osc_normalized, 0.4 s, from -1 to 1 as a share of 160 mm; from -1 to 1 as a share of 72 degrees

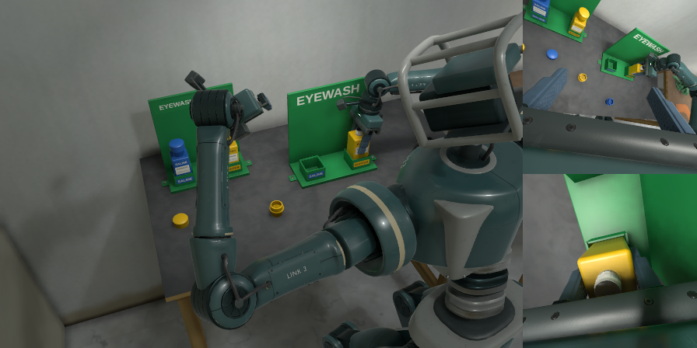R 472 -122 83, 5 20 -98, 97 -24 0, 51. L 332 325 438, 58 -50 -64, -28 -86 42, 110. Base. Camera -393 670 997, 66 -35 -66, -51 -86 -6

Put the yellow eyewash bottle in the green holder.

[0.001, 0.000, -0.066, 0.000, 0.000, 0.000, 0.19, 0.000, 0.000, 0.000, 0.000, 0.000, 0.000, -1.00, 0.000, 0.000, 0.000]
